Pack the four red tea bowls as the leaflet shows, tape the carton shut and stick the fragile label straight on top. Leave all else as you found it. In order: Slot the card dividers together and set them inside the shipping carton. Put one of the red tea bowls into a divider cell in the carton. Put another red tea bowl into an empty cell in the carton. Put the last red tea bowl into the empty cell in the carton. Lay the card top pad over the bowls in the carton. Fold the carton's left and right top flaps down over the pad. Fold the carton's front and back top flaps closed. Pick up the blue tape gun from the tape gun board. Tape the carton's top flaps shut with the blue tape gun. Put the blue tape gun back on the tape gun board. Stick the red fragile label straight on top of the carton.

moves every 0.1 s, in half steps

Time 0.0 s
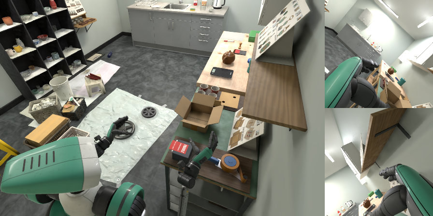C542 R546681391501495600592460497096t515488623i521606624m504606625r487607622l472604602e503752286 L445700432595504532531520407096t515512623i521394624m504394625r487393622l472396602e343759381

hold
R500494498e494504512 L500494498e515508481
R500478496e481508531 L500478498e542512447
R498462496502500500500e472498545 L498462498e557500426
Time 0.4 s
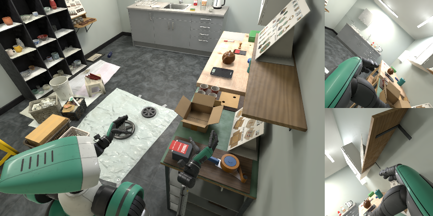C542 R546678391501494600592460497096t515488623i521606624m504606625r487607622l472604602e501753290 L445697432595504532530520407096t515512623i521394624m504394625r487393622l472396602e348760376

R498450496e474486549 L498450498502500500500e561484424
R498444498e480478551 L498444498e564474432
R500448500e483472541 L498450500e554468444
R502456502e481468531 L500458502e540462453
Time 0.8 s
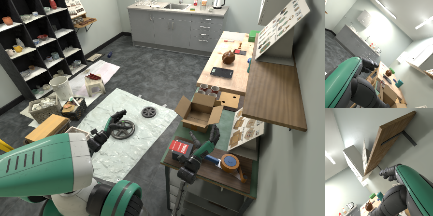C542 R546666390501494600592460496096t515488623i521606624m504606625r487607622l472604602e497749300 L445686432595504532530521407096t515512623i521394624m504394625r487393622l472396602e360755362

R502462502e479468525 L500462502e534460457
R500464500e477468525 L500462500e536460457
R500464500e477468527 L500464502e540458453
R500470502498500500500e471468523 L500472502498500500500e536458449
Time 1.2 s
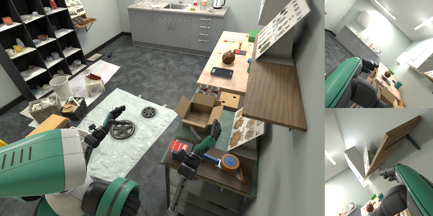C542 R546658391501494600592460497096t515488623i521606624m504606625r487607622l472604602e492742306 L445677432595504531530521407096t515512623i521394624m504394625r487393622l472396602e368747353

Re469480519 L500488502e532466449
Le521486467
hold
R502498502
